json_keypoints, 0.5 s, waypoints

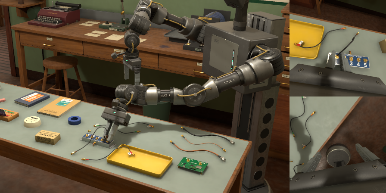R 577 -124 151, 0 0 -100, 0 -100 0, 110. L 818 161 37, 57 37 -73, 55 -84 1, 15. Camera 1331 1506 849, -42 -82 -40, -90 45 2
{"right": {"points": [576.9, -124.0, 271.3, 576.9, -59.0, 151.3, 576.9, -189.0, 151.3]}, "left": {"points": [749.6, 116.3, 125.0, 828.1, 145.8, 37.4, 808.7, 175.3, 37.1]}}

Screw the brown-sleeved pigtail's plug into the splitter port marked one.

{"right": {"points": [576.6, -122.7, 271.8, 576.6, -57.8, 151.8, 576.5, -187.8, 151.8]}, "left": {"points": [739.7, 136.0, 125.4, 820.8, 152.2, 37.8, 814.2, 171.1, 37.6]}}
